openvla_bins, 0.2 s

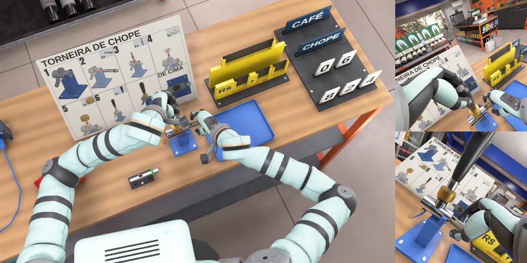R -7 -22 1327, -36 12 93, -37 -93 -2, 16, tips 13 19 105, 13 59 106, 6 36 62. L -61 -59 1174, 40 22 89, 27 90 -34, 22, tips 12 -22 104, 18 -56 105, 3 -57 105. Base. Camera 2197, 0 -35 -94

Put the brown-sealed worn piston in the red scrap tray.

126 129 127 128 128 128 52 128 128 128 128 128 128 128 128 128 128 128 128 128 128 128 23 128 128 128 128 128 128 128 128 128 128 128 128
